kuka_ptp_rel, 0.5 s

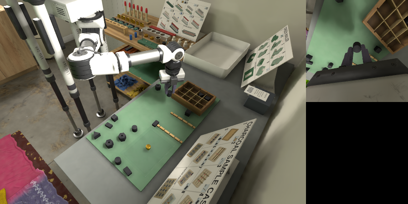R joints 52 99 -89 110 -81 88 -77, 704 30 921, -1 0 -100, 71 71 -1, 25. Torso joints 611. Base. Camera 995 -563 1526, -38 58 -72, 82 56 2

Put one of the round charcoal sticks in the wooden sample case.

PTP_REL {A1 -17.45, A2 0.44, A3 -2.65, A4 -13.67, A5 0.46, A6 -0.45, A7 17.30}
GRIP(22.8)
